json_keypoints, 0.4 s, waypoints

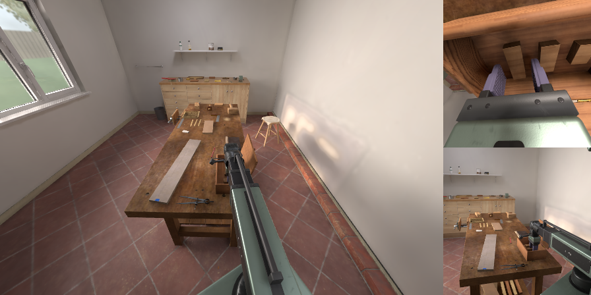R 534 -195 56, 0 0 -100, 90 -43 0, 49. Base. Camera 33 128 667, 72 -39 -57, -47 -88 0
{"arm": {"points": [533.1, -194.8, 175.7, 502.3, -180.2, 55.6, 564.9, -209.6, 55.9]}, "base": [0.0, 0.0, 0.000]}

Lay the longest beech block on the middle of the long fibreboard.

{"arm": {"points": [533.1, -194.8, 145.9, 502.3, -180.1, 25.7, 564.9, -209.6, 26.0]}}
